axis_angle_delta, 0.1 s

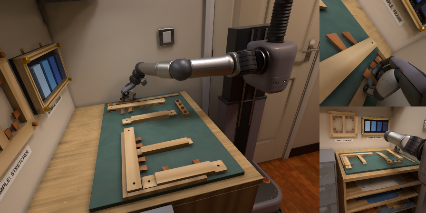R -169 -677 23, 0 0 -100, 0 -100 0, 5, tips 14 26 90, 15 51 91, 5 37 56, -8 34 51. Base. Camera 748 -654 449, -87 14 -46, 20 98 -8

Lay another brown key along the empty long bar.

position: -0.1 0.0 1.0; rotation: 0.96 -0.01 -0.28 0.1; gripper: 0.2; thumb: 0.0 0.2 -0.1; index: 0.0 -0.1 -0.1; middle: 0.0 0.0 0.0; ring: 0.0 0.1 -0.1
